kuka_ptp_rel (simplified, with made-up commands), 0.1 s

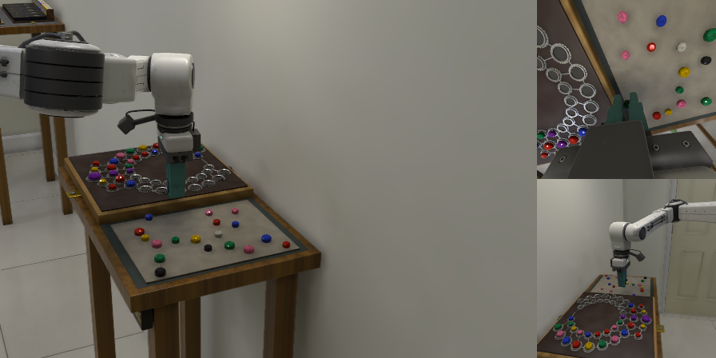R joints 74 94 -103 124 86 -77 72, 754 -165 59, 0 0 -100, -38 -93 0, 13. Torso joints 495. Base. Camera 107 -1163 600, 61 69 -40, 76 -65 4

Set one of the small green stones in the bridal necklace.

PTP_REL {A1 -2.55, A2 -0.40, A3 0.53, A4 0.95, A5 -0.17, A6 -0.79, A7 6.00}
GRIP(0.4)
